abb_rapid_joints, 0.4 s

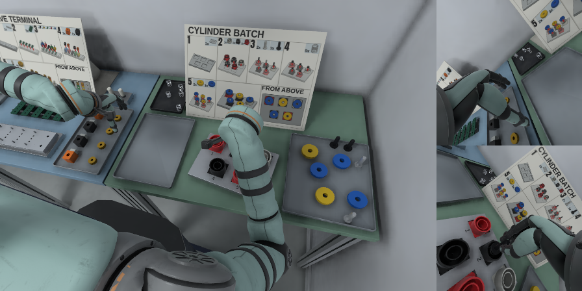R joints 24 21 -9 127 69 -126 56, 439 -175 106, 0 -1 -100, 94 33 0, 3, tips 12 29 104, 21 44 106, 5 45 105. L joints 79 66 -81 138 80 -109 145, 403 180 131, 0 -1 -100, -96 -27 0, 76, tips 13 6 104, 17 -83 105, 3 -83 105. Torso joints 283. Base. Camera 74 -296 661, 50 24 -83, 32 -94 -8
T_ROB_R: MoveAbsJ [23.8,21.2,-9.2,126.9,69.0,-125.9,56.4], vmax, fine, tool0;
T_ROB_R: g_MoveTo 2.9;
T_ROB_R: Set_thumb [11.8,29.0,104.3];
T_ROB_R: Set_index [21.1,43.9,105.7];
T_ROB_R: Set_middle [4.7,45.0,104.7];
T_ROB_L: MoveAbsJ [78.9,66.1,-81.4,138.5,80.0,-108.9,144.5], vmax, fine, tool0;
T_ROB_L: g_MoveTo 76.0;
T_ROB_L: Set_thumb [12.7,5.5,104.2];
T_ROB_L: Set_index [17.4,-83.2,105.3];
T_ROB_L: Set_middle [3.4,-83.1,104.9];
Set_torso [282.8];
Set_base [0.0,0.0,0.0];

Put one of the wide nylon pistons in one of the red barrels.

T_ROB_R: MoveAbsJ [29.3,15.9,-17.1,120.3,62.4,-121.8,55.3], vmax, fine, tool0;
T_ROB_R: g_MoveTo 0.0;
T_ROB_R: Set_thumb [14.0,39.0,101.2];
T_ROB_R: Set_index [18.8,37.3,103.1];
T_ROB_R: Set_middle [4.9,41.7,103.1];
T_ROB_L: MoveAbsJ [78.9,66.1,-81.4,138.5,80.0,-108.9,144.6], vmax, fine, tool0;
T_ROB_L: g_MoveTo 75.9;
T_ROB_L: Set_thumb [12.8,5.4,104.2];
T_ROB_L: Set_index [17.3,-83.1,105.4];
T_ROB_L: Set_middle [3.4,-82.6,104.9];
Set_base [0.1,0.0,0.0];
